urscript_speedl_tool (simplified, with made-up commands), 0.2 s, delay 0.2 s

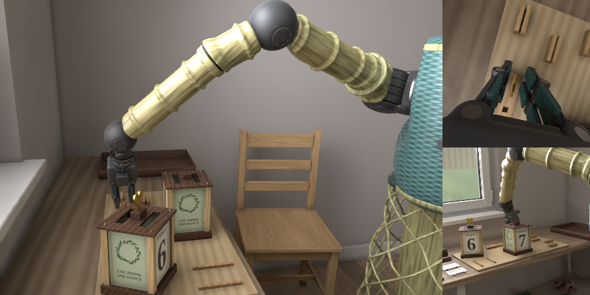R -281 457 1054, -9 93 36, 97 0 24, 26. Base. Camera 1275, 1 26 96, 100 -3 0

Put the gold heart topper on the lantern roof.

speedl(in_tool([0.000, 0.000, 0.000, 0.00, 0.00, 0.00]), a=5)
rq_move(255)
set_base([0.000, 0.000, 0.00])
